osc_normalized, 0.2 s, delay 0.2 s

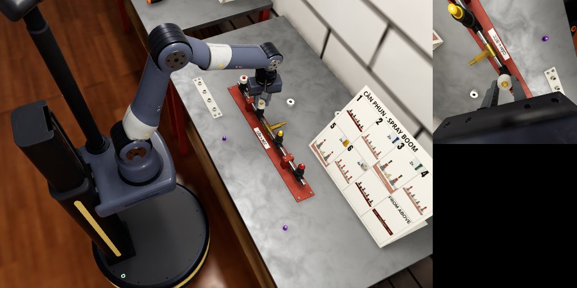R 535 0 123, 1 0 -100, -97 23 0, 29. Base. Camera 57 -695 1130, 22 50 -84, 92 -40 0

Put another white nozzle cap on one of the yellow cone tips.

[0.002, 0.001, 0.004, -0.002, 0.006, -0.712, 0.70, 0.000, 0.000, 0.000]
